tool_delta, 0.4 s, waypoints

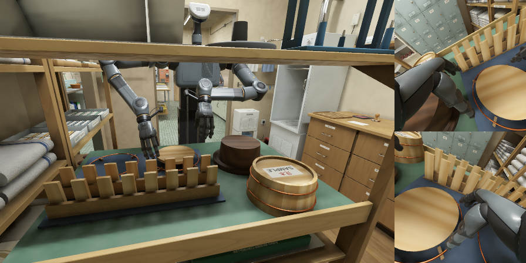R -187 345 763, 28 96 7, 12 3 -99, 96, tips 17 -13 122, 29 106 123, 6 107 125, -18 107 121. L 14 264 798, -19 98 -4, -28 -2 96, 96, tips 17 13 122, 29 -106 123, 6 -107 125, -18 -107 121. Base. Camera 1227, 0 32 95, 100 -1 0

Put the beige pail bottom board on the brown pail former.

R501500500t500500500m500500500r500500500 L499506582500510497500t500500500i500500500m500500500 B500500500
